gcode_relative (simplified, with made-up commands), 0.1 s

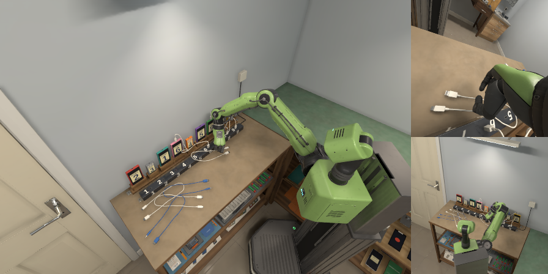R 500 -366 65, 10 -9 -99, -15 98 -11, 5, tips 18 32 106, 18 62 108, 6 43 74, -10 40 66. Base. Camera 501 487 1041, 7 -70 -72, -100 -7 -3

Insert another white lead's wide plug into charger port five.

G91 G1 X1.3 Y0.4 Z-10.1 A-0.8 B0.9 C1.3 S5.2
